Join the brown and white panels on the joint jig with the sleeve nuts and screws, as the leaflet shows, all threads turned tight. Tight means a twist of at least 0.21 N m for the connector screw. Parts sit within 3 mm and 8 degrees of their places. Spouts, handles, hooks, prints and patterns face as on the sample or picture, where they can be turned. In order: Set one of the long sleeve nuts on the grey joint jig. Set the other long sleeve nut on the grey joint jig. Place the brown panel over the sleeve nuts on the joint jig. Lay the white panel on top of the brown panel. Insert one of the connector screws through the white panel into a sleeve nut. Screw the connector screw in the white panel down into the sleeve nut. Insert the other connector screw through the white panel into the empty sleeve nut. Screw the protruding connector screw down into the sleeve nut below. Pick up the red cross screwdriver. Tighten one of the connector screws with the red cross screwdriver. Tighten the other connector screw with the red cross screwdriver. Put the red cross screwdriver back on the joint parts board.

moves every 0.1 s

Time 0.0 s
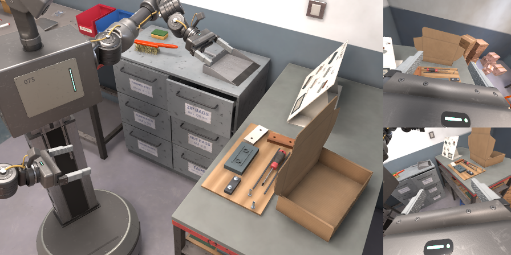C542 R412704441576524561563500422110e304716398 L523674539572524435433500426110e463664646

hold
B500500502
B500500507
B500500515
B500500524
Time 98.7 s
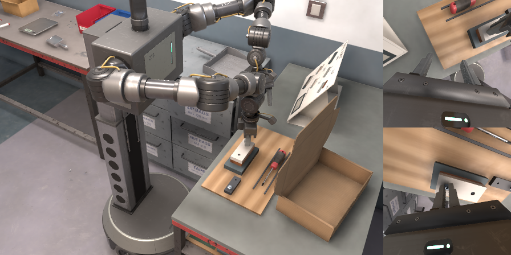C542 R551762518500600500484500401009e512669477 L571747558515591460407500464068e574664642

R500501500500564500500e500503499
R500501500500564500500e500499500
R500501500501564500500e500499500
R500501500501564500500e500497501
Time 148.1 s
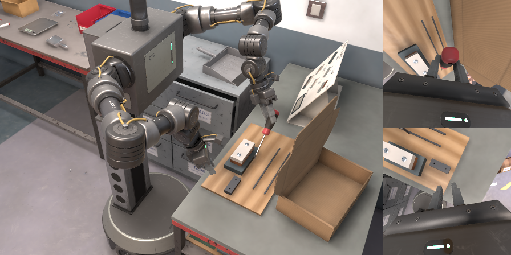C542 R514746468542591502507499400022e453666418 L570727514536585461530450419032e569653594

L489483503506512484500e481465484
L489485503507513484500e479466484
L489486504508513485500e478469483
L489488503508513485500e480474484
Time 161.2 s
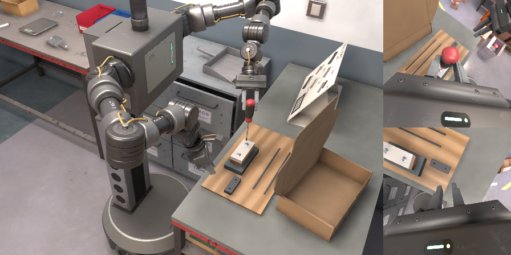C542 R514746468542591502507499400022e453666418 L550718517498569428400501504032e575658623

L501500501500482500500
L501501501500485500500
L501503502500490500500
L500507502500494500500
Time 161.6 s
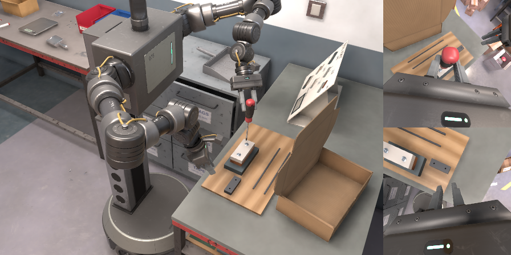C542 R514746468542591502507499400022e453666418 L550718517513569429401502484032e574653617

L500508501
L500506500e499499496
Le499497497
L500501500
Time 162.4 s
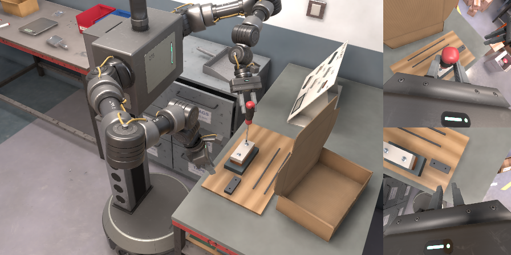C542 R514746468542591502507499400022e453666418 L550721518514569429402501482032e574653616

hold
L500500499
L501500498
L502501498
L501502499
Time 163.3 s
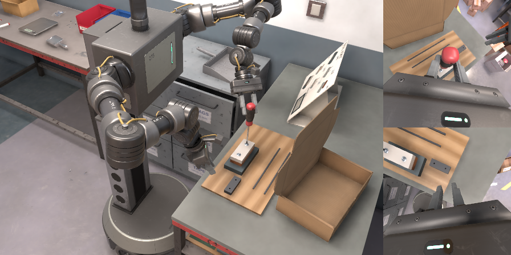C542 R514746468542591502507499400022e453666418 L551722517514569429402501482032e574655615

hold
L500500500500501500500
L499502500500507500500
L499503500500514500500
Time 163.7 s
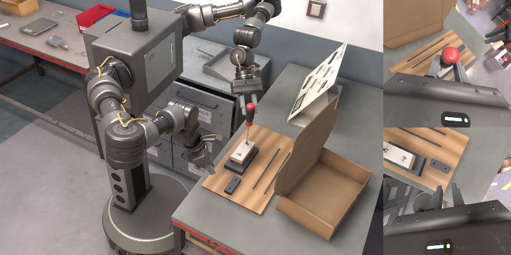C542 R514746468542591502507499400022e453666418 L550722517511570429401502487032e574655616

L499504500500519500500
L500503501499520501500
L499503501499520501500
L498503500500520500500
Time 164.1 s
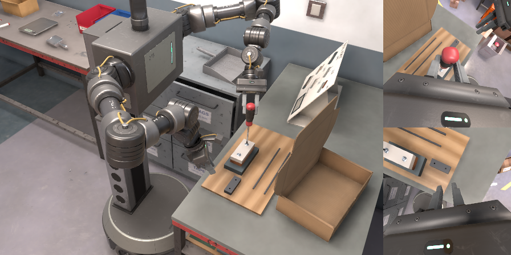C542 R514746469542591502507499400022e453666418 L550723517492569428401502512032e576662624

L498503500500520500500
L498503500500520500500
L499503500500520501500
L499504500500520501500
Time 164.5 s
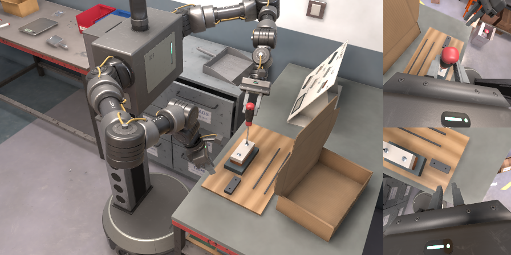C542 R514746468542591502507499400022e453666418 L550723518474570433407502537032e576664626

L499504500500521501500
L498504500500520500500
L498504500500513500500
hold
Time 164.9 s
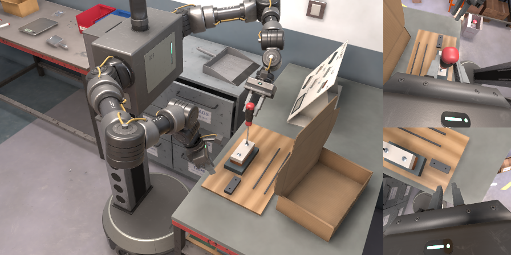C542 R514746468542591502507499400022e453666418 L550723518461570440417502556032e576664623

hold
hold
L502503499500495503500
L504503499500490504500
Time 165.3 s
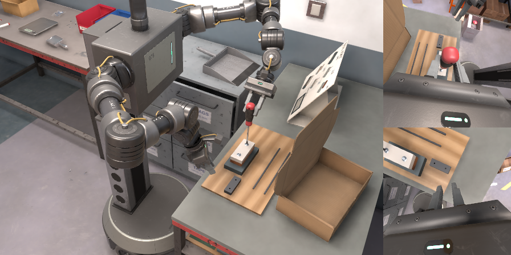C542 R514746468542591502507499400022e453666418 L550723518462569439415501553032e576664623

L504503499500491504500
L501503501499495502500
hold
hold
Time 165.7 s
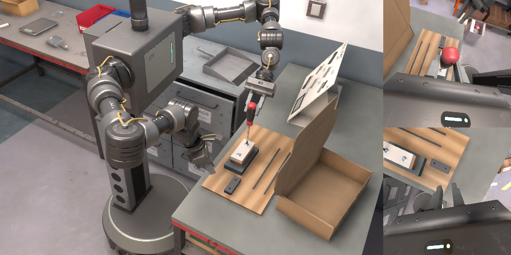C542 R514746468542591502507499400022e453666418 L551723518465568436412500548032e577666626

hold
L500503498501504501500
L500503498501511501500
L498504500500517500500
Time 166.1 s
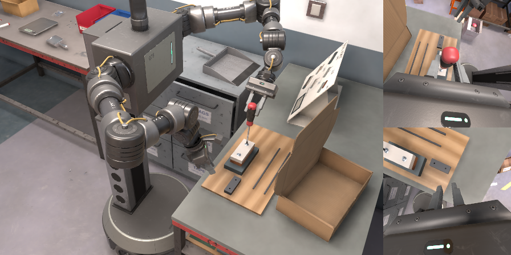C542 R514746468542591502507499400022e453666418 L551722518459568439416499555032e577665624

L498504500500520500500
L498504500500520500500
L500504500500520501500
L500504500500520501500
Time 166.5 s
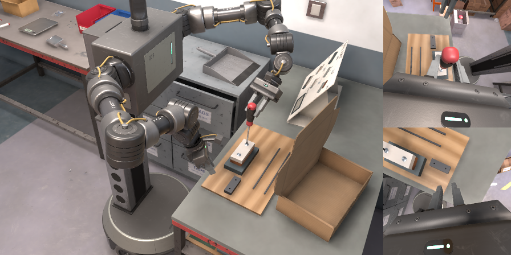C542 R514746468542591502507499400022e453666418 L551723518445568452433499575032e576664617

L498503500500520500500
L499503501500520500500
L498504501500520500500
L498503501500520500500
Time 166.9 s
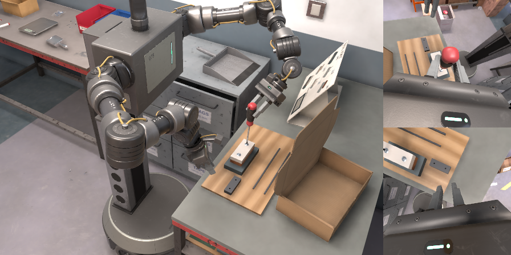C542 R514746468542591502507499400022e453666418 L551723518434568467455499589032e574660606

L499503499501520500500
L499503499501517500500
hold
hold
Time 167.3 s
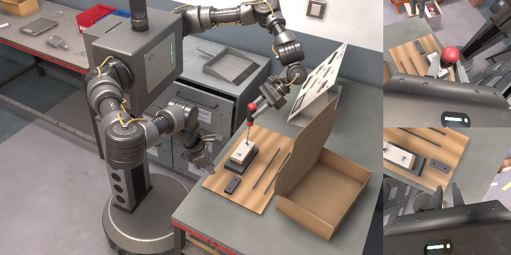C542 R514746468542591502507499400022e453666418 L551723518430568480471498596032e570655594

hold
hold
L499503501500497500500
L497502501500493499500
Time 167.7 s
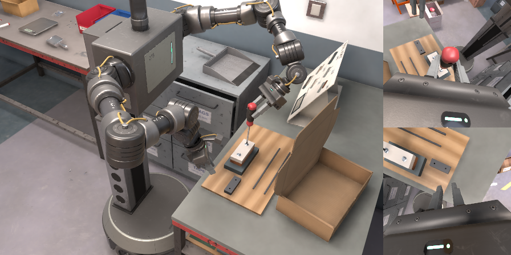C542 R514746468542591502507499400022e453666418 L551723518430568478469499595032e570655595

L497502501500493499500
hold
hold
hold
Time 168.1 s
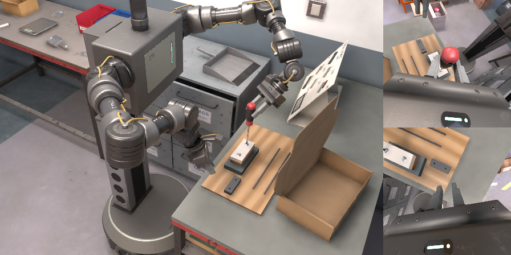C542 R514746468542591502507499400022e453666418 L551723519432568474465500594032e572656599

L499502499
L499503499501504500500
L500503501500512501500
L500503501500518501500
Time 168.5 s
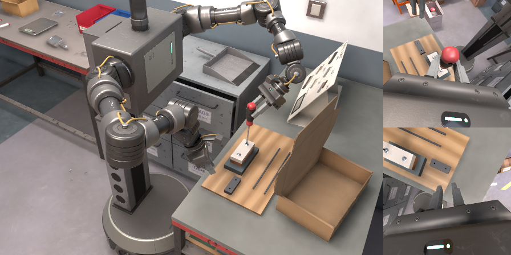C542 R514746469542591502507499400022e453666418 L551723519429568480473500596032e571655596

L499503500501521500500
L499503500501522500500
L499503500501522500500
L499503502500518500500
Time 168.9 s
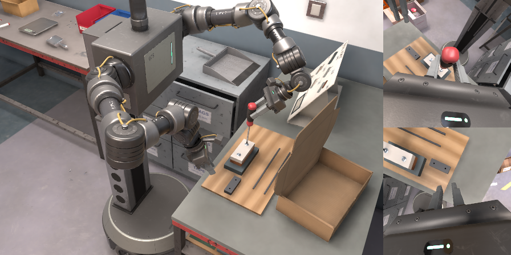C542 R514746468542591502507499400022e453666418 L551723518426568500499500600032e563651580

L499503502
hold
hold
L498503500501497499500
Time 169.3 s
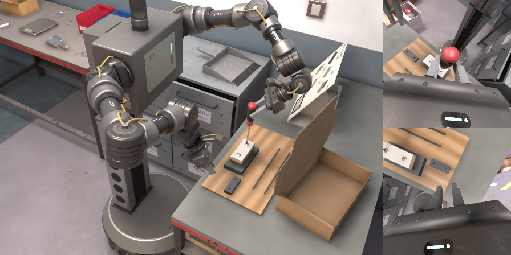C542 R514746468542591502507499400022e453666418 L551723519427568503504501600032e560650576

L498502498502493499500
L498502498502493499500
hold
hold
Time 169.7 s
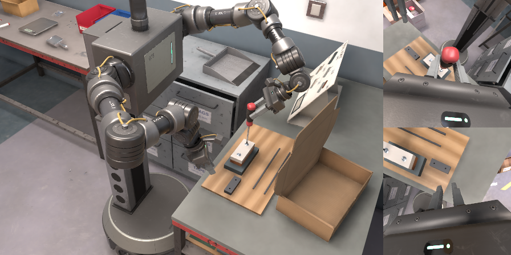C542 R514746468542591502507499400022e453666418 L551723518427569499498499600032e562650578

L499502501500499500500
hold
hold
hold
L499496500
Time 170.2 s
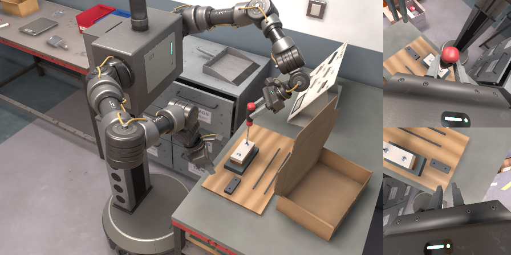C542 R514746468542591502507499400022e453666418 L551723518427569499497499600032e562650579

L499490501500498500500
L498487500500493500500
L498489500500487500500
L500494499500482501500
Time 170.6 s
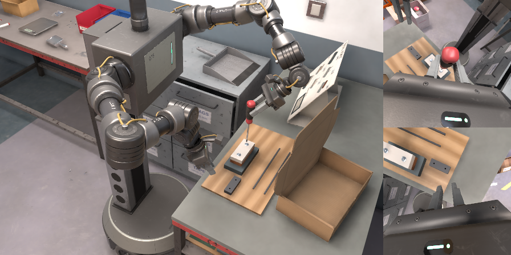C542 R514746468542591502507499400022e453666418 L550720518428569495492499600032e564649584

L500497499500480501500
L499499498500479500500
L499499498500478500500
L499499498500478500500
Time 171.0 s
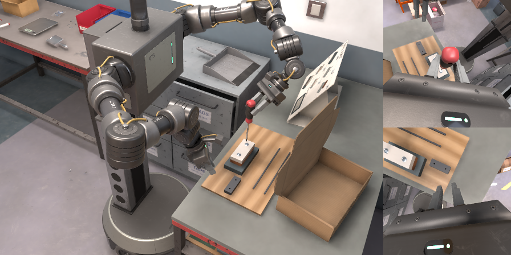C542 R514746468542591502507499400022e453666418 L550719517432569474463499593032e571654599

L498499498500478500500
L499499498500479500500
L500499499500479500500
L500499500499479500500
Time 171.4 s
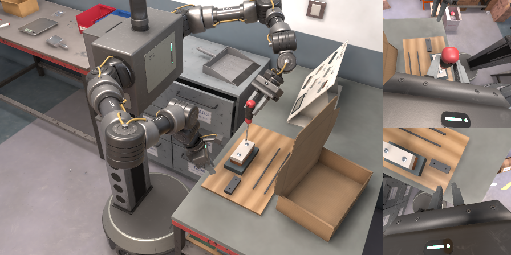C542 R514746468542591502507499400022e453666418 L550718517442569456439499579032e575660611

L499499500499479500500
L499499500499479500500
L501499500500479501500
L501499499500479500500
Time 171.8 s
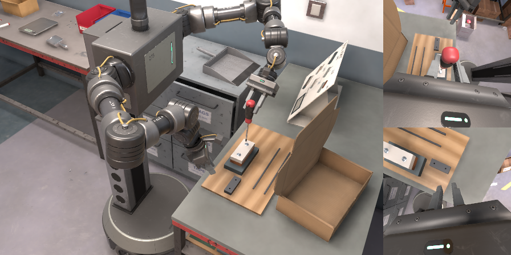C542 R514746468542591502507499400022e453666418 L550718517457569442419499559032e576664621

L501499499500479500500
L500500500500479500500
L501500501500479500500
L501500501500480500500
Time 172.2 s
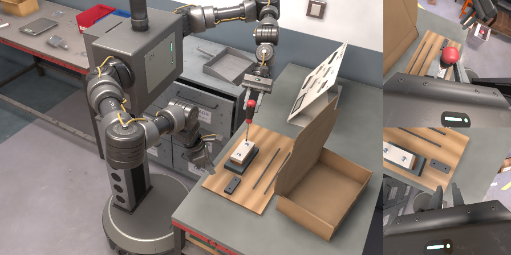C542 R514746468542591502507499400022e453666418 L550718516475569432406499534032e576665625

L502499501500479500500
L502500501500479500500
L501499501500479500500
L501499502500480500500
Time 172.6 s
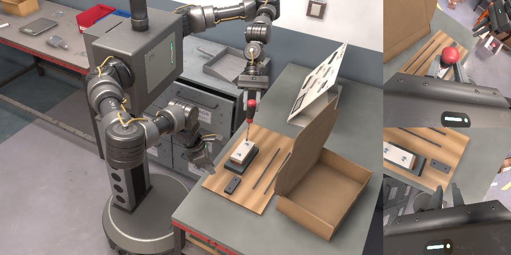C542 R514746468542591502507499400022e453666418 L551718517494569428400499507032e576663625

L501499502500480500500
L501501502500483500500
L501502502500487500500
L501505502500492500500
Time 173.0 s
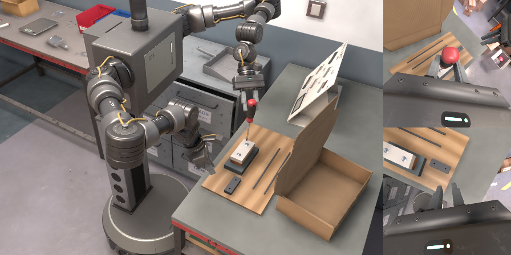C542 R514746468542591502507499400022e453666418 L551718517511569428401499484032e575659620

L500508501500496500500
L500507501
L500504500
L500501500
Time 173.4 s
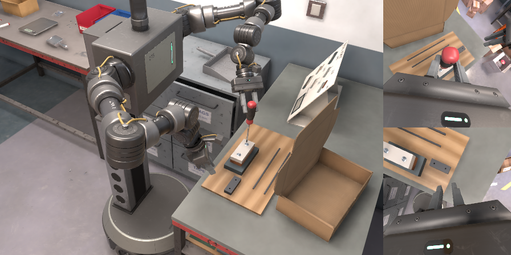C542 R514746468542591502507499400022e453666418 L551721518513569429402499481032e576660618

L500501500
hold
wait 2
L500500500
L500500499
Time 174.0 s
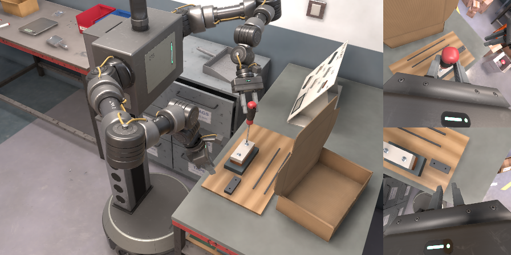C542 R514746468542591502507499400022e453666418 L551721518513569429402499481032e576660618

L500500498e498494496
L500501498e499497497
L500502499
L499504500500500500500
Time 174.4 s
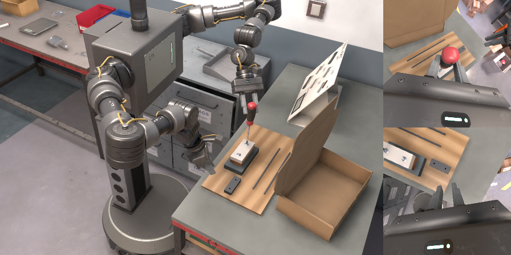C542 R514746468542591502507499400022e453666418 L551722517513569429402499481032e575660617

L500503501
hold
L500500500
hold
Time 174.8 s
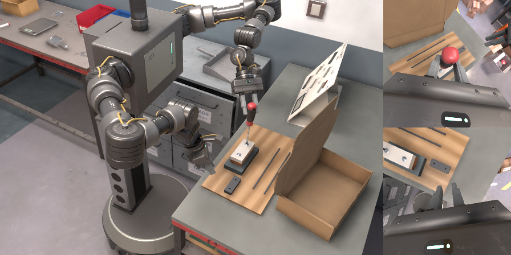C542 R514746468542591502507499400022e453666418 L551722517514568428402499481032e576661618

hold
hold
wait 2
L499500501500503500500
L499501501500509500500
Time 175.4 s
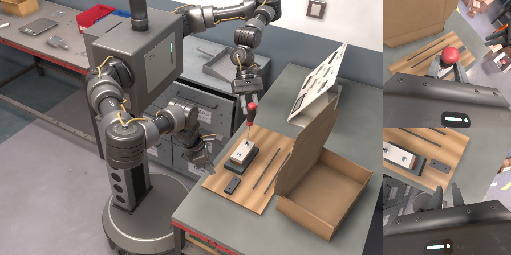C542 R514746468542591502507499400022e453666418 L551722517513569428402499482032e576661618

L499503501500516500500
L499503501500519500500
L500503500501520500500
L500504500501520500500
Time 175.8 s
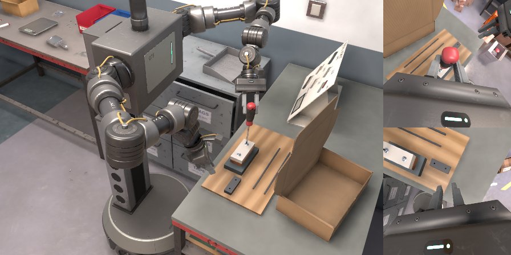C542 R514746468542591502507499400022e453666418 L551722517497568427400499504032e577666625

L500504500501520500500
L500504500501520500500
L500504500501520500500
L498504500501520499500
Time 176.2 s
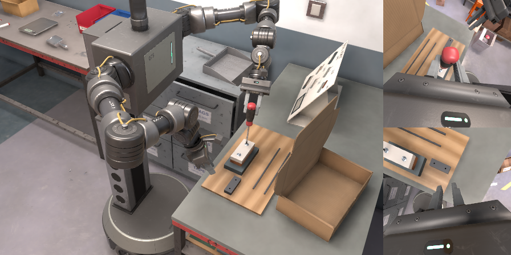C542 R514746468542590502507499400022e453666418 L551722517478568431404499529032e577669626

L498504500501520499500
L498504500501521499500
L500504500501518500500
hold
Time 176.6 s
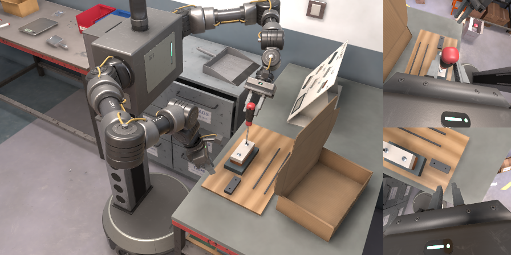C542 R514746468542591502507499400022e453666418 L550722517461569439415499553032e577668623

L501504502500504500500
hold
hold
L500503499502495499500
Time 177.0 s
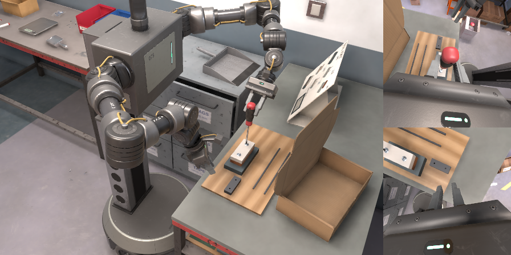C542 R514746468542590502507499400022e453666418 L550722518459568439417500556032e577669623

L500503497503492499500
L500503499502492499500
hold
L500503501
